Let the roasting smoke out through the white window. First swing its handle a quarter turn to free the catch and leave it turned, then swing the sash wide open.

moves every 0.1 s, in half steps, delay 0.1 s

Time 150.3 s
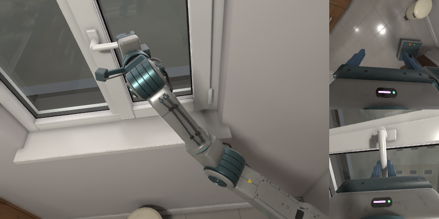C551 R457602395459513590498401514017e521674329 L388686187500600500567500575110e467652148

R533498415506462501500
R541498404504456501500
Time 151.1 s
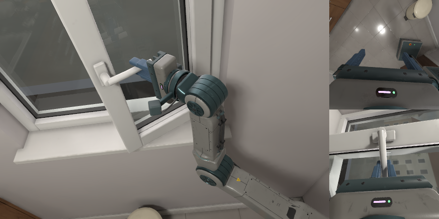C551 R470601365419509559495400507017e519686337 L388686187500600500567500575110e467651148

R589502426500452498500
R594502432500452498500
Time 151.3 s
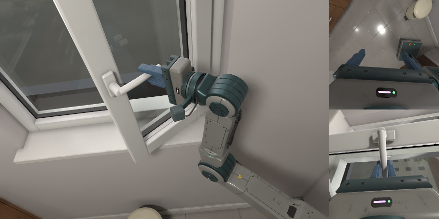C551 R476601358412509546494400506017e522686341 L388686187500600500567500575110e467651148

R597502437500452498500
R602502444499452496500
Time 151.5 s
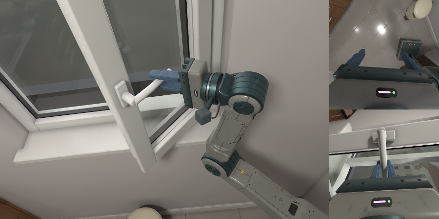C551 R484601352406508533493400505017e527685346 L388686187500600500567500575110e467652148

R606502452499452496500
R608502458501452496500 L504496499
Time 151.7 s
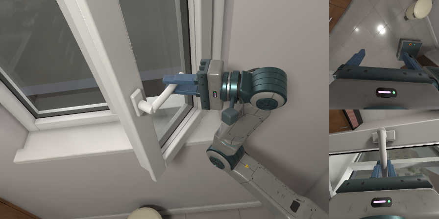C551 R491601347402509519492400504017e532684351 L388686187500600500567500575110e467652148

R610502465502454498500
R603502475502458498500
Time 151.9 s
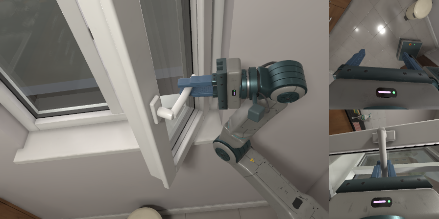C551 R500601344401509505491400503017e539683357 L388686187500600500567500575110e467652148

R592502483502464498500
R573502488502472498500
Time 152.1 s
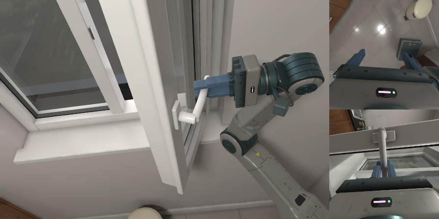C551 R508601341401509493491400502017e545682362 L388686187500600500567500575110e467652148

R554516493502480498540
R536516496502488498540
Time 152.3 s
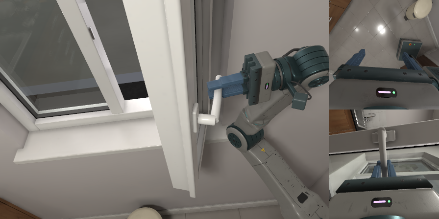C551 R514601341402509484491400501017e549683365 L388686187500600500567500575110e467652148

R522516498502492498540
R510516498501496496540
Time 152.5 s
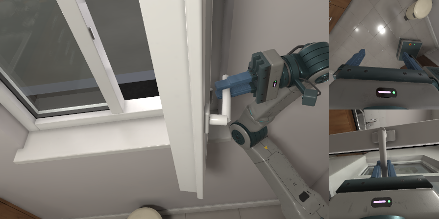C551 R517602340402509481491400501021e550684366 L388686187500600500567500575110e467652148

R504504501500500498529
hold
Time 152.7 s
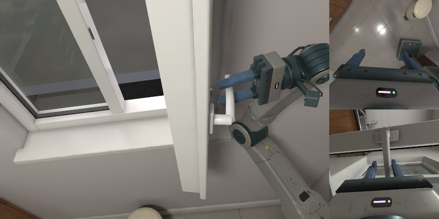C551 R517604340403510480490401500057e551684367 L388686187500600500567500575110e467652148

hold
R506496499
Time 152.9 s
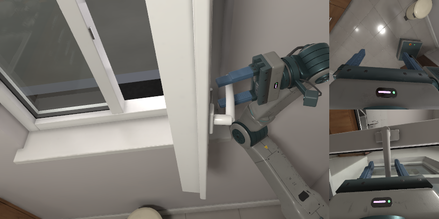C551 R517604340403510480489401500060e551684366 L388686187500600500567500575110e467652148

hold
hold
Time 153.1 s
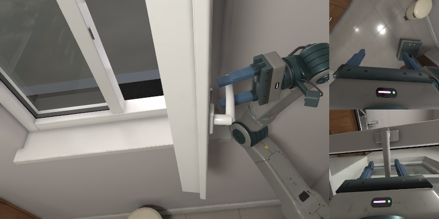C551 R517603340403510480489401500060e551684366 L388686187500600500567500575110e467652148

hold
hold
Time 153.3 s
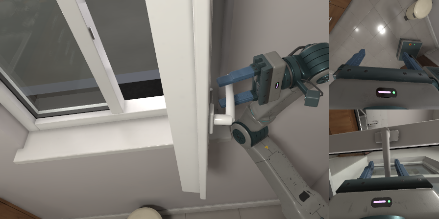C551 R517604340403510480489401500060e551684366 L388686187500600500567500575110e467652148

R523500492500500500540
R543502481500500500540
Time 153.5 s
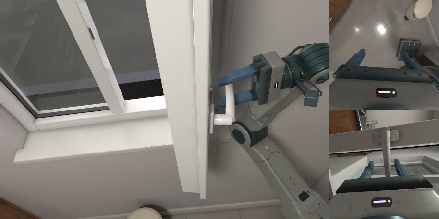C551 R517604340403510480489401501060e551684366 L388686187500600500567500575110e467652148

R570504468500500500540
R588506459500500500540
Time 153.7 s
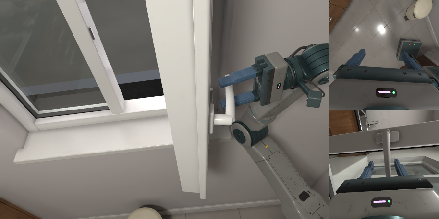C551 R520604338403510480489401500060e553683367 L388686187500600500567500575110e467652148

R598508455500500500540
R598508455500500500530
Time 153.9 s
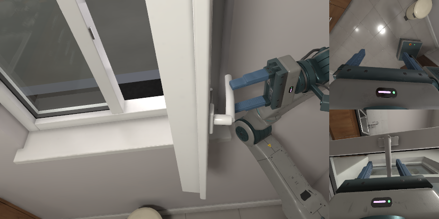C551 R527605335403510480489401501090e557681369 L388686187500600500567500575110e467652148

R583506462
R564504471
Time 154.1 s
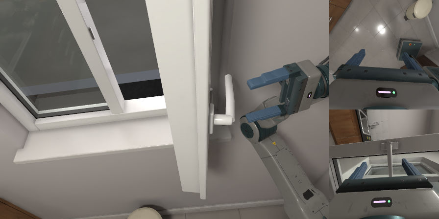C551 R535605331402510481489401501109e561679370 L388686187500600500567500575110e467652148

R543504481
R526502488
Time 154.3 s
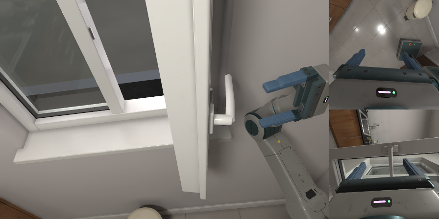C551 R540606329402510481489401501109e563678370 L388686187500600500567500575110e467652148

R515500493
hold
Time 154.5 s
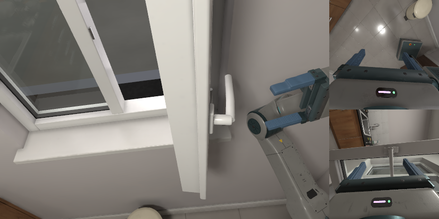C551 R542606328403510480489401501109e564678370 L388686187500600500567500575110e467652148

hold
hold
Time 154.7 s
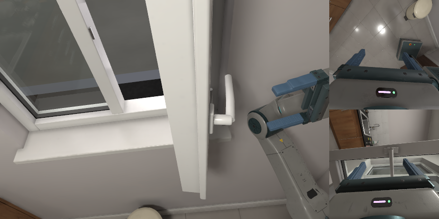C551 R542606328403511480489401501109e564678370 L388686187500600500567500575110e467652148

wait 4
R504498497
hold
hold
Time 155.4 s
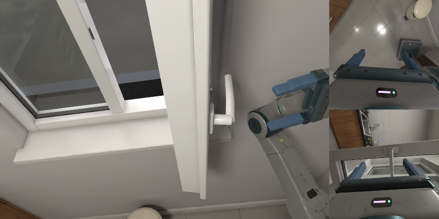C551 R542606328403511480489401501109e564678370 L388686187500600500567500575110e467652148

hold
hold
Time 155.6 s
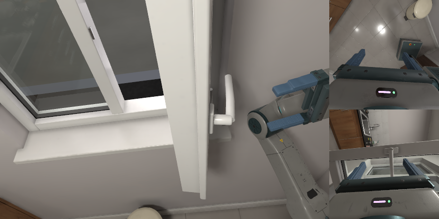C551 R542606327403511480489401501109e564678370 L388686187500600500567500575110e467652148

hold
hold
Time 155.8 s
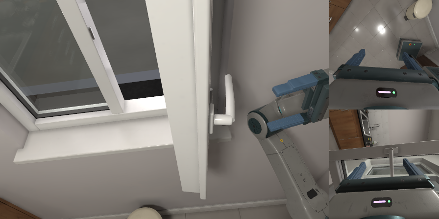C551 R542606327403511480489401501109e564678370 L388686187500600500567500575110e467652148

hold
hold
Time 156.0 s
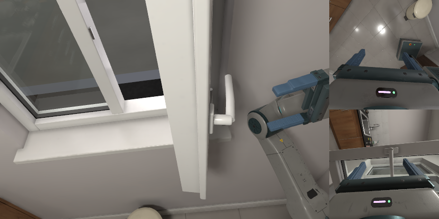C551 R542606327403511480489401501109e564678370 L388686187500600500567500575110e467652148

hold
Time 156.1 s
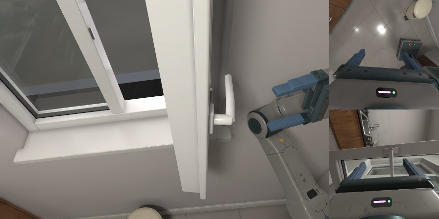C551 R542606327403511480489401501109e564678370 L388686187500600500567500575110e467652148

hold
hold
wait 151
done
